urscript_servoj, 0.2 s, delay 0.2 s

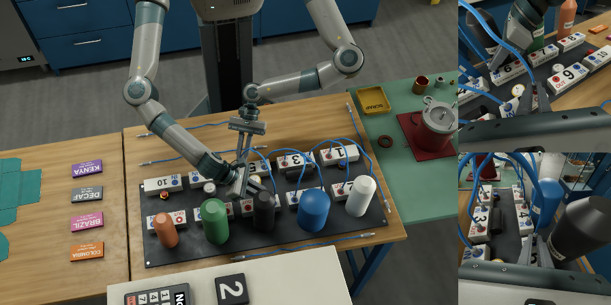R joints 65 20 -80 60 106 -39 -51, 788 14 889, 26 72 -65, 94 -34 0, 12. L joints 67 19 -104 109 11 -67 87, 635 -60 888, 69 -32 -65, -41 -91 0, 12. Torso joints 794. Base. Camera 1499 -174 2326, -54 5 -84, 16 99 -5
servoj([1.1282, 0.3559, -1.4023, 1.0539, 1.8473, -0.6832, -0.8895]) # right
rq_move(231) # right
servoj([1.1760, 0.3321, -1.8102, 1.8939, 0.1906, -1.1780, 1.5167]) # left
rq_move(231) # left
set_torso([0.794])
set_base([0.000, 0.000, 0.0000])

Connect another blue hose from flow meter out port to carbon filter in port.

servoj([1.1133, 0.3440, -1.3942, 1.0261, 1.8499, -0.6878, -0.9117]) # right
rq_move(255) # right
servoj([1.1593, 0.3317, -1.8125, 1.8780, 0.1744, -1.1657, 1.5166]) # left
rq_move(254) # left
set_base([0.000, 0.000, -0.0002])
